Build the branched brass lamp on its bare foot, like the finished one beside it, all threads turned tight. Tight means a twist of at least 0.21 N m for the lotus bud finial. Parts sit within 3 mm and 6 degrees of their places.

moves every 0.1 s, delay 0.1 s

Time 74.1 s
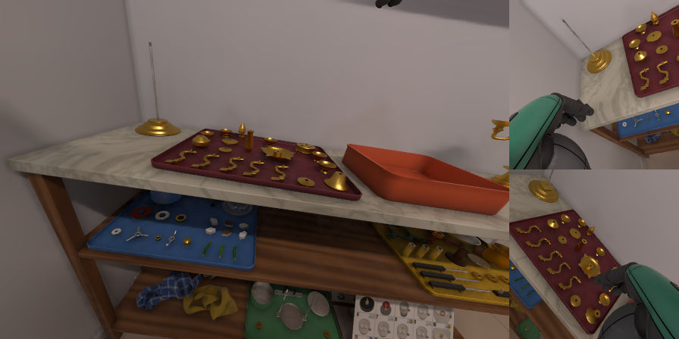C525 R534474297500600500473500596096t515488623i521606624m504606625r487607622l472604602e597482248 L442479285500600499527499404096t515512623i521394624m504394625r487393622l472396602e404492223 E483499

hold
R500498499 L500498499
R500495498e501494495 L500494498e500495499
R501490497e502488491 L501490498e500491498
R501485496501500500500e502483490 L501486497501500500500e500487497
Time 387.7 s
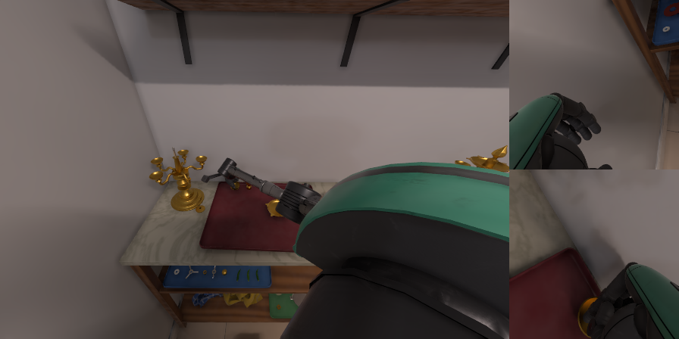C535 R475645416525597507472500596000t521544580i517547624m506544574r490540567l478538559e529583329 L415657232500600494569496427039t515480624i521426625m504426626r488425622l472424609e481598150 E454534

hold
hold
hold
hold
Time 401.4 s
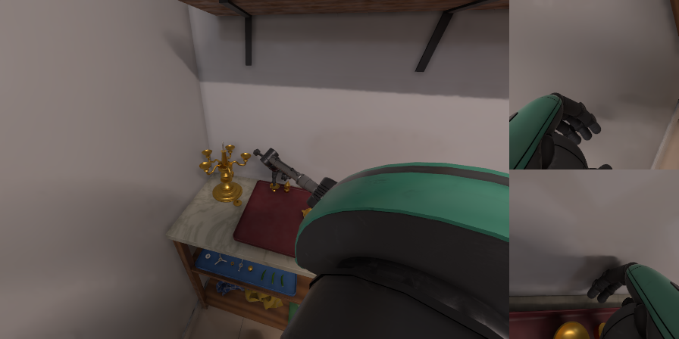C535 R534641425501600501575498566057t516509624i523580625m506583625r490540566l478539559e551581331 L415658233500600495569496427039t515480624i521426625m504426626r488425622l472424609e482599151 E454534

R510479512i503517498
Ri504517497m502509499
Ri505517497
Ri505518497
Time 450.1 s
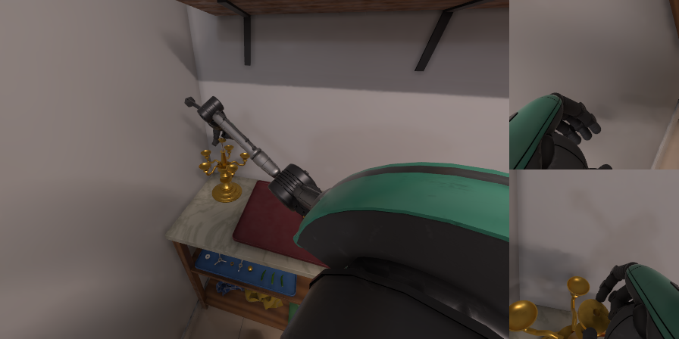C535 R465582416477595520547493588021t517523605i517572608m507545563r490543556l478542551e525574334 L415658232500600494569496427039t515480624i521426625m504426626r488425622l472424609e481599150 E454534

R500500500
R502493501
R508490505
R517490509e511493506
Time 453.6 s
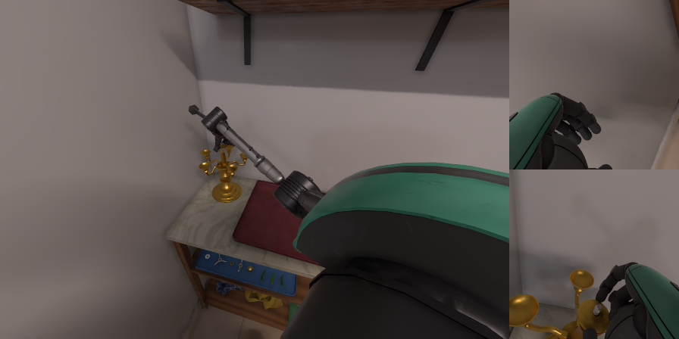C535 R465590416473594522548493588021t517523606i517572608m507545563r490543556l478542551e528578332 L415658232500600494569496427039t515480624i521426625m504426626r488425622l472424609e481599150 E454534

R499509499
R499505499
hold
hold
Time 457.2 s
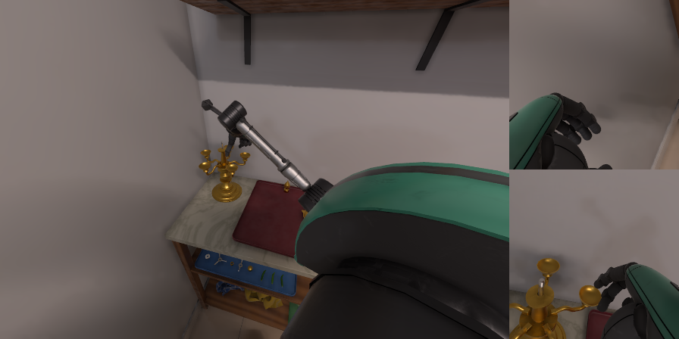C535 R481581401473594522548493588082t515494624i521602625m505580624r490540566l478539559e545582330 L415657232500600494569496427039t515480624i521426625m504426626r488425622l472424609e481598150 E454534

Rt500497500
hold
hold
R510506496499500500500t499505501i500495500m500494499
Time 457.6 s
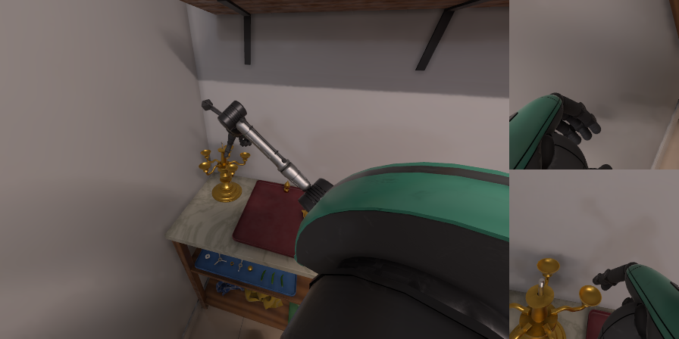C535 R481581401473594522548493588096t516488623i524604625m506606626r490540566l478539559e545582330 L415657232500600494569496427039t515480624i521426625m504426626r488425622l472424609e481598150 E454534

R521513491498501499500t499511501i500489500m500489499
R530518488498501497500t500515501i500490500m500489500
R535521486497501497500t500513500i500494498m500488500e534505486
R537523485497501497500t500512500i500493499m500488500
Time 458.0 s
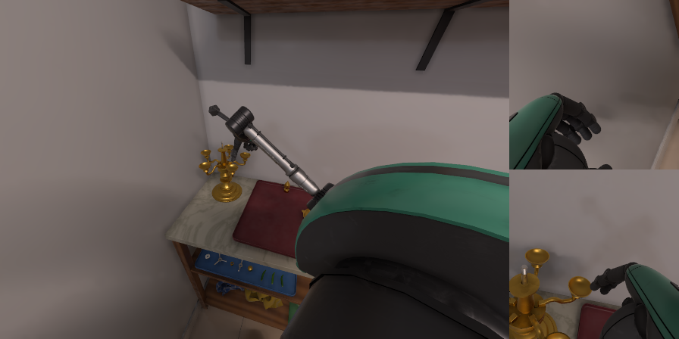C535 R489586398475595520549494587081t515499624i523593626m506596625r490540566l478539559e552585327 L415657232500600494569496427039t515480624i521426625m504426626r488425622l472424609e481598150 E454534

R537523485497501496500t500513500i500488500m500488500
R537523485497501496500t500513500i500487500m500488500
R537523485497501496500t500511500i500488500m500488500
R537524485496501496500t500501500i500499500m500499500
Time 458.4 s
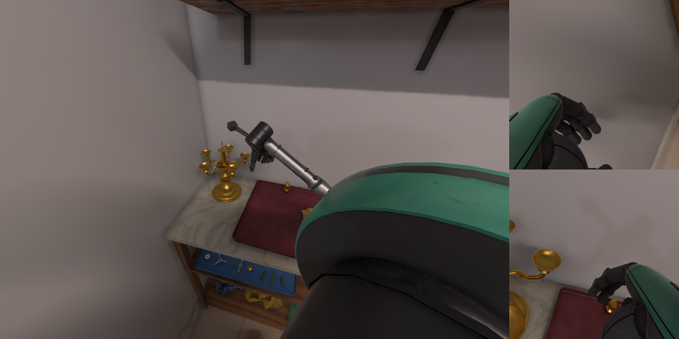C535 R503595393479596517549495587055t515513624i523583625m506583625r490540566l478539559e567587318 L415658232500600494569496427039t515480624i521426625m504426626r488425622l472424609e481599150 E454534

R537524485496501496500t501510499i500495500m500495499r500500498l501500499
R537524485497502496500t500502500m500496500r500500501l501500500
R537524485497502497500t500502500r500500501
R537523485497501497500t500508498i500495499m500496499r500500499l500500499
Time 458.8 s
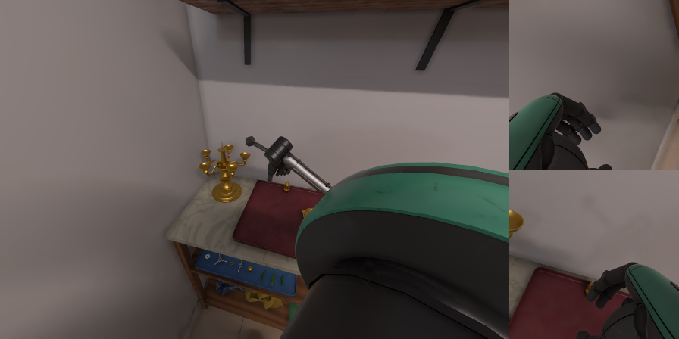C535 R522606385485598513551497586035t516524624i523573625m506573625r490540565l479539559e578590306 L415658232500600494569496427039t515480624i521426625m504426626r488425622l472424609e481599150 E454534

R538523485497501496500t500499500i500499500m500499500r500499500l500500501e519501468
R538524485497502496500r500500501l500500501e517499469
R537524485497502496500m500501501r500500501e515499468
R537523485497501496500
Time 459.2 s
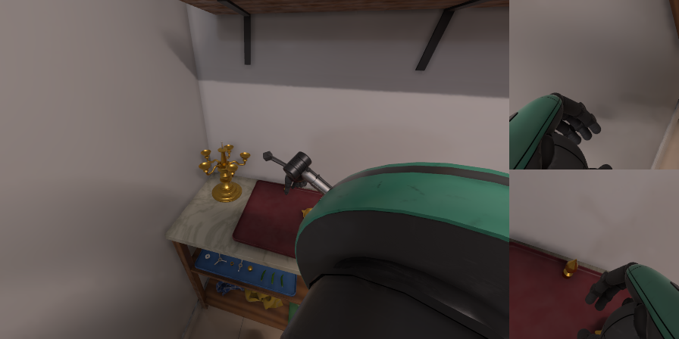C535 R538617379490599509552498585032t515524624i523571625m506571625r490540566l479539560e586591292 L415657232500600494569496427039t515480624i521426625m504426626r488425622l472424609e481598150 E454534

R537523485497501496500
R537524485497501497500
R537524485497502497500
R535522486497502497500e508493476
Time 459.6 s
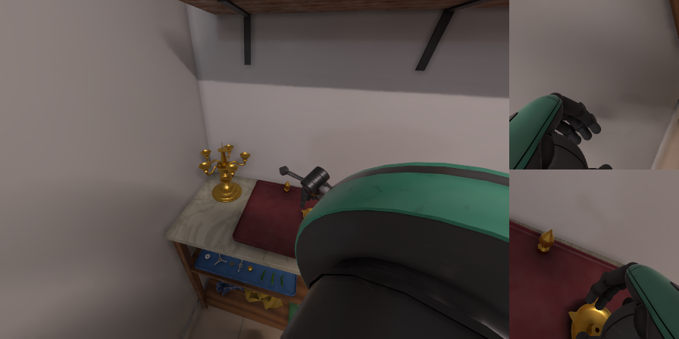C535 R554627372495600504554499584035t515522624i523571625m506572625r490540566l479539560e590591278 L415658232500600494569496427039t515480624i521426625m504426626r488425622l472424609e481599150 E454534

R532520488497501497500
R526516490498500497500
R518512492499501498500
R509506496
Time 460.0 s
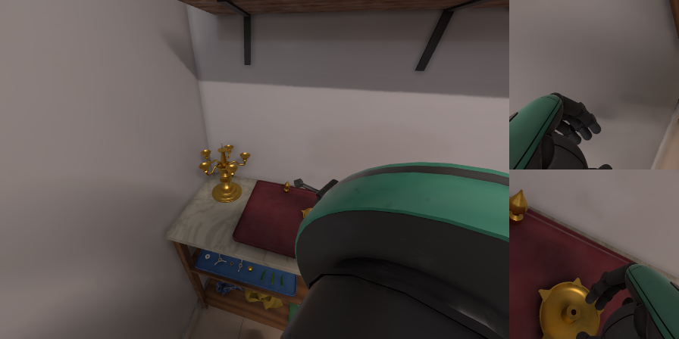C535 R568636367499600500555500584035t515522624i523571625m506572625r490540566l479539560e593588269 L415658232500600494569496427039t515480624i521426625m504426626r488425622l472424609e481599150 E454534

R503502499
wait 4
R499500500
hold
R499500501
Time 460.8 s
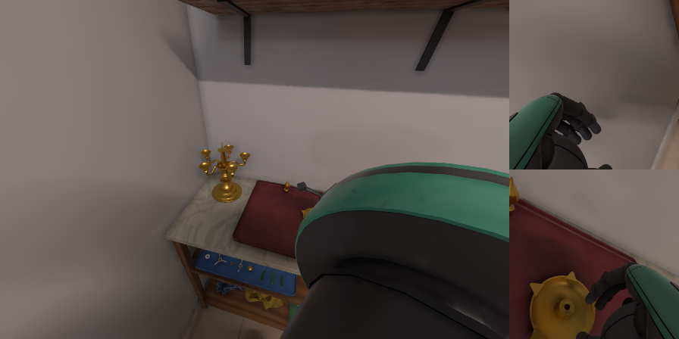C535 R571637366500600500556500583035t515522624i523571625m506572625r490540566l479539560e593588267 L415658232500600494569496427039t515480624i521426625m504426626r488425622l472424609e481599150 E454534

hold
hold
R497507505
R494515511
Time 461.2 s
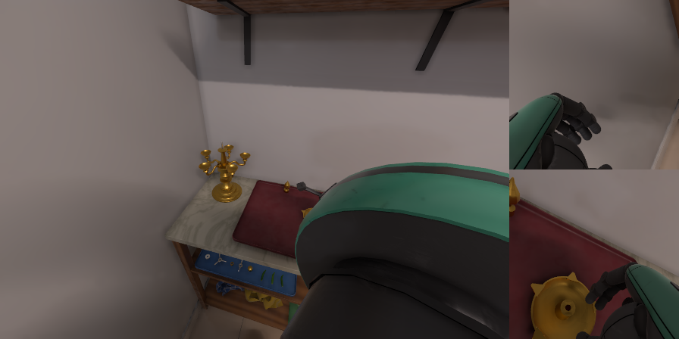C535 R570637366500600500556500583035t515522624i523571625m506572625r490540566l479539560e593588267 L415658232500600494569496427039t515480624i521426625m504426626r488425622l472424609e481599150 E454534

R493518513
R494517511e497504513
R496514507
R499511502
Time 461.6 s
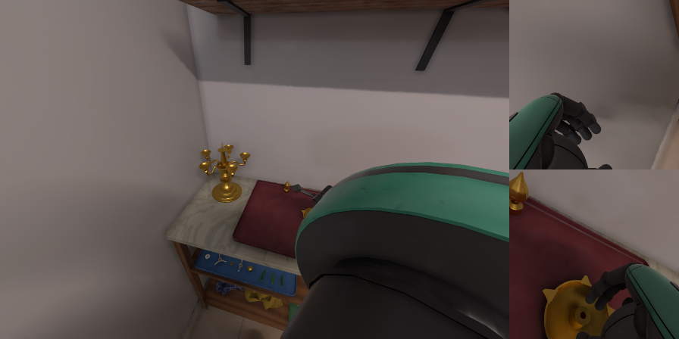C535 R568644371500600500556500583035t515522624i523571625m506572625r490540566l479539560e591591272 L415658232500600494569496427039t515480624i521426625m504426626r488425622l472424609e481598150 E454534

R500505500500500500500
hold
hold
hold
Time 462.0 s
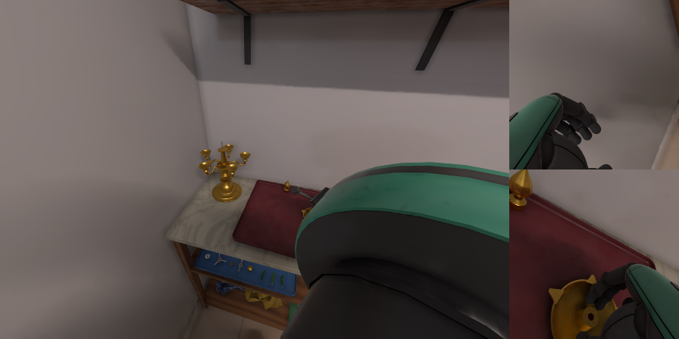C535 R567647371500600500556500583034t515522624i523571625m506572625r490540566l479539560e591591273 L415657232500600494569496427039t515480624i521426625m504426626r488425622l472424609e481598150 E454534

Rt500505500i500496500m500495500
hold
Ri500495500m500495500
Rt500504500i500496500m500495500
Ri500496500m500495500
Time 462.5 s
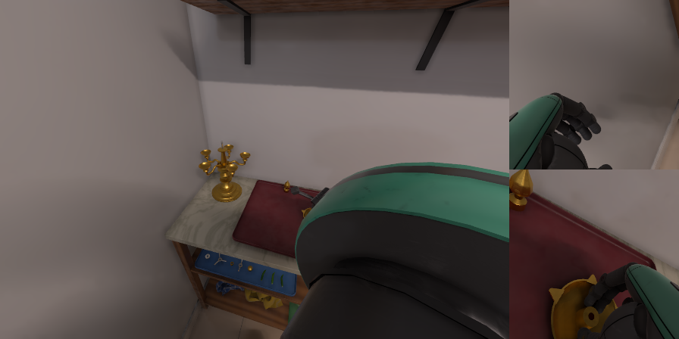C535 R567647371500600500556500583024t515527624i523566625m506566625r490540566l479539560e591591273 L415657232500600494569496427039t515480624i521426625m504426626r488425622l472424609e481598150 E454534

R500500500t500503500i500495500m500495500
Rt499500500i500499500m500499499
Rt501513496i499494498m500493497r500500498l500500498
Rt503527490i498487496m500487494r500500497l501500497
Rt504535484i497482493m499482491r500500497
